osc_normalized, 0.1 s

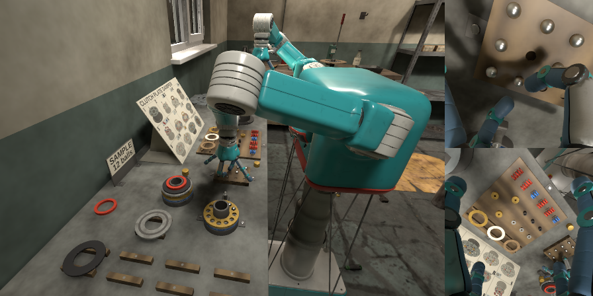R 280 -292 1152, 0 0 -100, 0 100 0, 126, tips 0 -72 123, 71 0 123, 0 71 123, -71 0 123. L 376 86 888, -1 0 -100, -42 -91 0, 20, tips 0 17 111, 96 0 109, 0 -17 111, -92 0 112. Camera 318 713 1366, 11 -85 -51, -99 -13 1

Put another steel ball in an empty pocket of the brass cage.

[0.000, 0.000, 0.000, 0.000, 0.000, 0.000, -1.00, 0.000, 0.000, 0.000, 0.000, 0.000, 0.000, 0.000, 0.000, 0.000, 0.000, 0.000, 0.000, 0.003, -0.002, 0.000, 0.000, 0.000, 0.000, 0.69, 0.000, 0.000, 0.000, 0.000, 0.000, 0.000, 0.000, 0.000, 0.000, 0.000, 0.000, 0.000]
